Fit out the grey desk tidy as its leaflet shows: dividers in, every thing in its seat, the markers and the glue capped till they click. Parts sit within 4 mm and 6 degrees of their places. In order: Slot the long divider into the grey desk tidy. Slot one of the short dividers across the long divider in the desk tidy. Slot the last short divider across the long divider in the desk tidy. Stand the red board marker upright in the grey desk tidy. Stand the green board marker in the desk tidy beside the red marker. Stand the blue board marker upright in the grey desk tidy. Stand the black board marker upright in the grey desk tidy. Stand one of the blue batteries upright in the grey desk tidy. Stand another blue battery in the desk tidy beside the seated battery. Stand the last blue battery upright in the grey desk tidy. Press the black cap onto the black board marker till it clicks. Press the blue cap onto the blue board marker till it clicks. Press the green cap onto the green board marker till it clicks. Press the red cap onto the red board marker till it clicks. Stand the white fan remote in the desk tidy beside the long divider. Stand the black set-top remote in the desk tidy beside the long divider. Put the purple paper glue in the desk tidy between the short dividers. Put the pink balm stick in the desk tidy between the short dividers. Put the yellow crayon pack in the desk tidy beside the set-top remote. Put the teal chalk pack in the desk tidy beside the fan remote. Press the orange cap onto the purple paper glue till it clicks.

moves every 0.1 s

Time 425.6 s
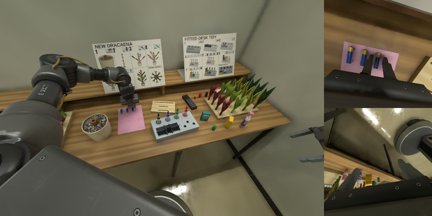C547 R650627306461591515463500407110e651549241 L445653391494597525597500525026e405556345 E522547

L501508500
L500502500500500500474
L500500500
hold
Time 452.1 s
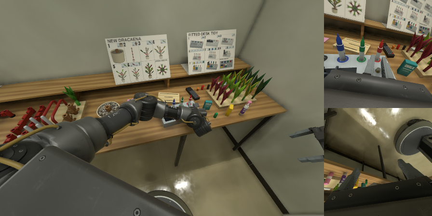C547 R650628306461591515463500407110e651549241 L546634382496523597600499504018e479591335 E522547

L455460513492506495503
L446469519491506494500
L443479523491506494500
L440490526490505495500
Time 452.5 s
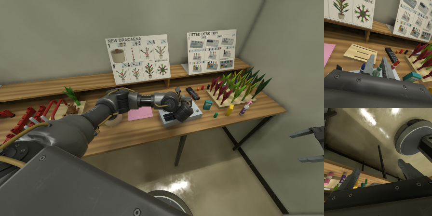C547 R650628306461591515463500407110e651549241 L524620389508536593599490495021e450591344 E522547

L439500526488505496500
L439508525485503497500
L440512523484502498500
L441516521484500499503
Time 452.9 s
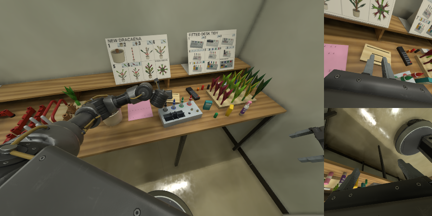C547 R650627306461591515463500407110e652549241 L500624399513554583599485494021e424600338 E522547

L441516520483498499500e487527480
L440518518482496500500e494509492
L438519516480494502500e487483508
L436520516478493503500e475459518
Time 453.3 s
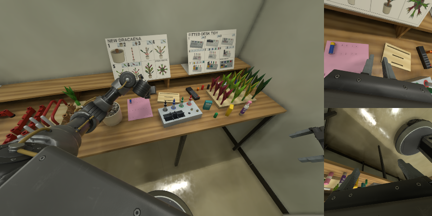C547 R650628306461591515463500407110e651549241 L478630405510571569599485501024e418604334 E522547

L434518515477492503500e470447520
L433518514477492504500e474448517
L434518512477492504503e483453514
L441521510479493504500e494462512
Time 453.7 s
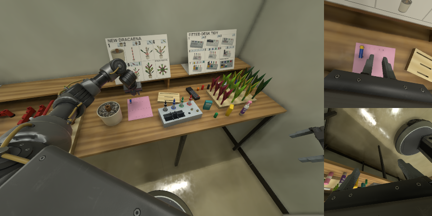C547 R650627306461591515463500407110e651549241 L449639411499591541598493517026e408584340 E522547

L449525508481494504500e503470510
L464527505487496503500e508482508
L479524503493497502500e508492505
L492515501e504499502
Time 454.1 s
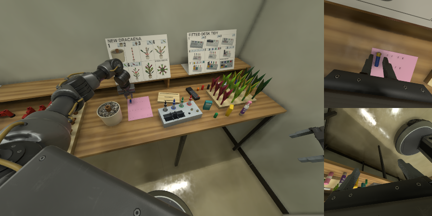C547 R650628306461591515463500407110e651549240 L436648413495597526597500522027e410576344 E522547

L498506500
hold
hold
hold
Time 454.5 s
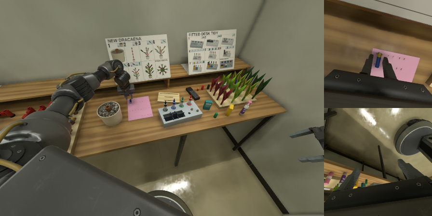C547 R650627306461591515463500407110e651549241 L436650413494597526597500523027e410576344 E522547

R489495503500500499484
R477490505499500498460
R463483508498499496460e500487498
R453479510497499495460e498483503
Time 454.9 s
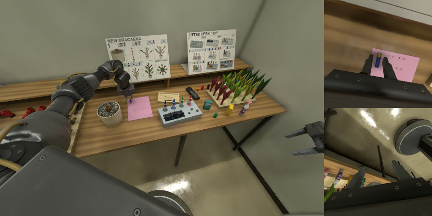C547 R640623308464592514464500407070e651547240 L436650413494596526597500523027e410576344 E522547

R447475512497499495460e496482508
R445475512497500495473e492479515
R444474512497500495500e488474521
R444474511497499494500e485475526
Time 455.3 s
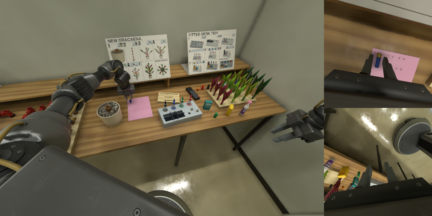C547 R618613313472595510464499407036e648538245 L436650413494596526597500523027e410576344 E522547

R444474510497499494500e480471529
R444474511497499494500e476471533
R444474510497500494500e470465534
R444474509497500494500e465465535
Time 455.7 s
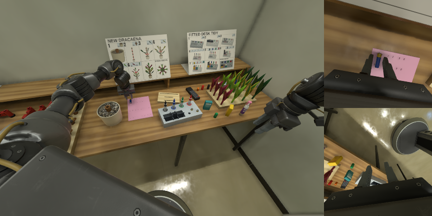C547 R595603317481598506464499407036e639526257 L436650413494596526597500523027e410576344 E522547

R444473509497500493500e460466535
R444474509497500493500e454464533
R443473509498500493500e449463531
R444474508498500493500e448468528
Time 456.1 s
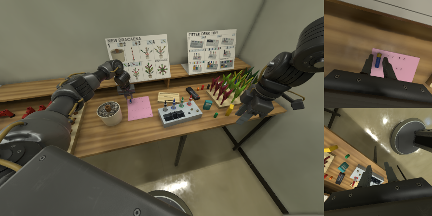C547 R573592320491600503464499407036e621511271 L436650413494596526597500523027e410576344 E522547

R447475507498501493500e445469523
R451477506498501494500e444469517
R462482505499500495500e454476511
R474488503499500497500
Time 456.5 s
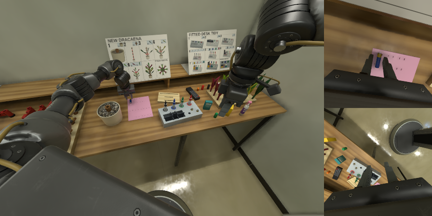C547 R555584323499600500464500407036e600500278 L436650413494597526597500523027e410576344 E522547

R488494502
hold
R501500500500500500500
hold
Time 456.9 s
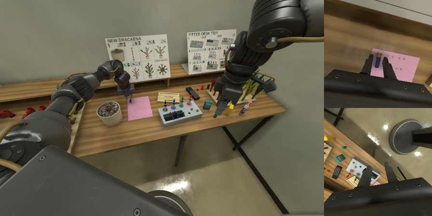C547 R553583323500600500463500407036e596499279 L436650413494596526597500523027e410576344 E522547

hold
L502505500
L505510500500499500500
L505514499
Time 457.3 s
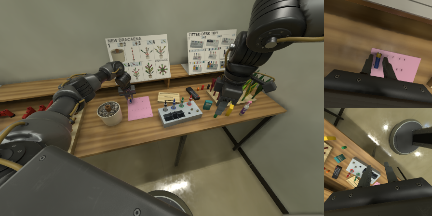C547 R553583323500600500463500407036e596499279 L437652413494597525597500524027e411577344 E522547

L503513500
L501509500
L500504500500500500472
hold
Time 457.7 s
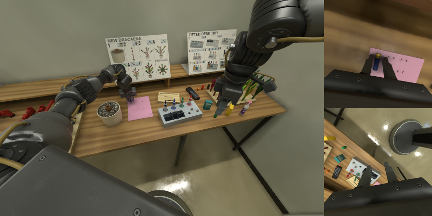C547 R553583323500600500463500407036e596499279 L437656413494597525597500524027e412579344 E522547

hold
hold
hold
hold
L500498499
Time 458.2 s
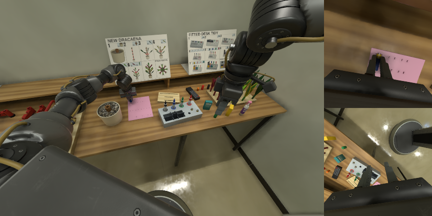C547 R553583323500600500463500407036e596499279 L437656413494597525597500524012e412579344 E522547

L500494498
L502489495
L507491487e491495498
L512495477e488496497
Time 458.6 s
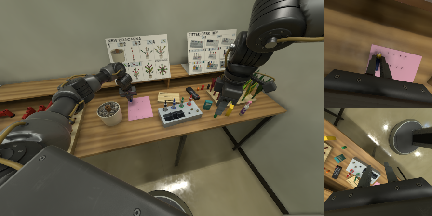C547 R553583323500600500463500407036e596499279 L438653411494596526597500524012e410578343 E522547

L516499467e484496495
L518499462e485494496
L517500465e489494497
L514501472e494493499
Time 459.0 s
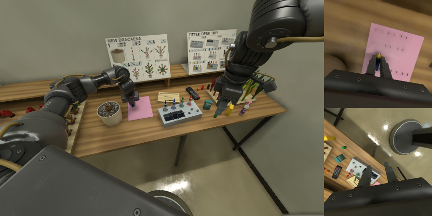C547 R553583323500600500463500407036e596499279 L446652396494596526597500524012e404576342 E522547

L508506483e498496500
L504510492e500500500
L501508498e500500500
L500503500500500500514
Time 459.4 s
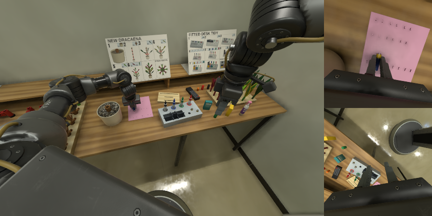C547 R553583323500600500463500407036e596499279 L447656392494597525597500524012e404575341 E522547

hold
hold
hold
L500501500498500499500
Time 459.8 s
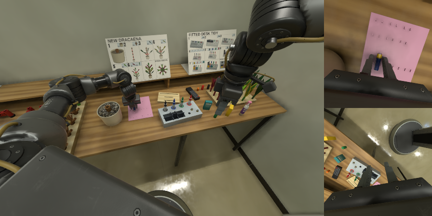C547 R553583323500600500463500407036e596499279 L447655393494596525597500524026e404575342 E522547

L500501502491500498500e510492506
L499501504484500496500e521486512
L499500507480500496500e533483515
L499501506479501495500e543484517
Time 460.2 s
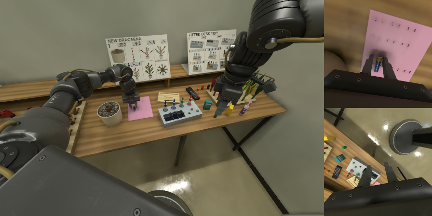C547 R553583323500600500463500407036e596499279 L447656394499600503597500524026e411571345 E522547

L499500506482500496500e550489516
L498498505487500497500
L500498503491500498500
L501504498492499498500e539502504
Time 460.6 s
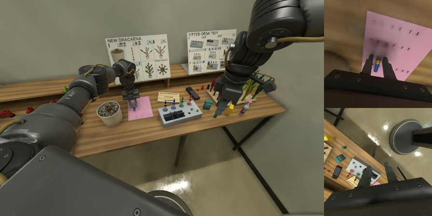C547 R553583323500600500463500407036e596498279 L446656396503599487597500523026e429568350 E522547

L501505497493499498500e539503502
L498498503495500499500e536502500
L499497505
L499497504500500500473
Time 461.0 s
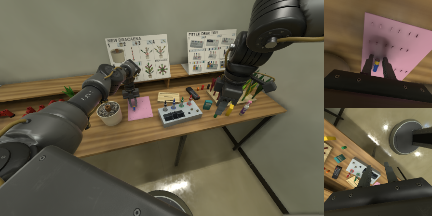C547 R553583323500600500463500407036e595498279 L446655397505598480597500523026e443568350 E522547

hold
hold
hold
L500499499
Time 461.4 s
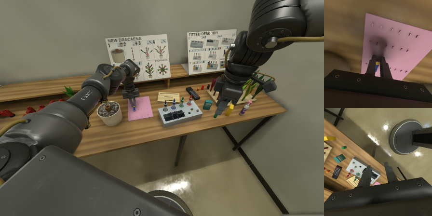C547 R553582323500600500463500407036e596498279 L446655397505598480597499523012e442568351 E522547

L500492499e494492501
L501484499500501500500e483480502
L507473498503504497500e460468502
L513466496506508493500
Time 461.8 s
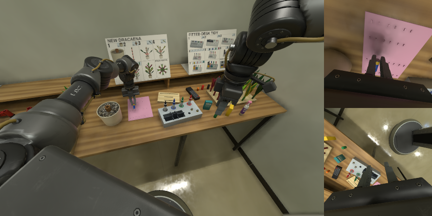C547 R553583323500600500463500407036e596499279 L448648396507598482598497520012e435561351 E522547

L521465495511512488500
L528471492515516485500
L533474490517518484500
L536476488518519483500
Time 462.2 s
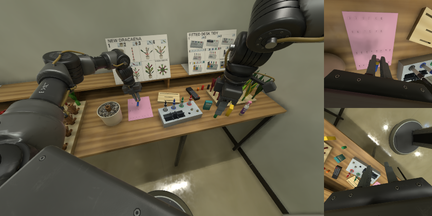C547 R553583323500600500463500407036e596499279 L459637393523597499597477495012e410554347 E522547

L537476486518520483500
L537476485519520482500
L536476484519520482500
L536477483519520483500
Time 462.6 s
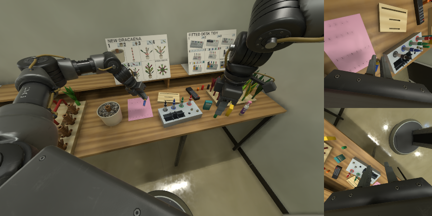C547 R553583323500600500463500407036e596499279 L472628388544589513586462466012e395554340 E522547

L537476483519520483500
L537476482519520483500
L536475481520519483500e485508490
L536475480520519483500e489509492
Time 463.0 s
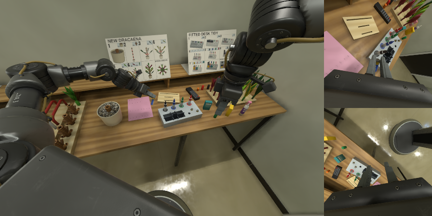C547 R553583323500600500463500407036e596499279 L488617380569569521560460431012e387558335 E522547

L536474480520519483500e492508494
L535475479520519484500e497512497
L535474478521519484500e499513498
L534473478521519484500e502513500
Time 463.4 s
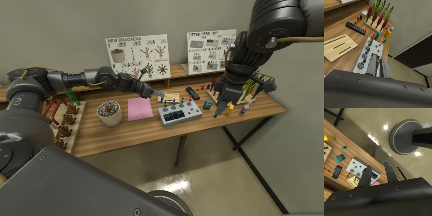C547 R553583323500600500463500407036e596499279 L502606372587546517532473409012e385562334 E522547

L533473477521519484500e506511503
L533474476520518484500
L528478479517515486500
L521483484514512489500
